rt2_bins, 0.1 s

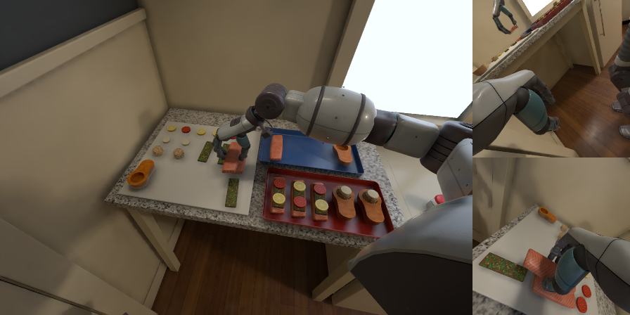R 602 -243 1000, 1 -1 -100, 58 81 0, 45, tips 22 23 153, 30 88 154, 5 89 154. L 271 244 787, 5 -7 -100, -49 87 -8, 35, tips 22 -30 153, 30 -85 155, 6 -86 154. Base. Head -25 46. Camera 112 -34 1542, 63 -29 -72, -42 -91 0

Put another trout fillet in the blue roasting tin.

0 127 107 128 128 128 128 190 128 128 128 128 128 128 128 128 128 128 128 128 128 128 128 181 128 128 128 128 128 128 128 128 128 128 128 128 128 128
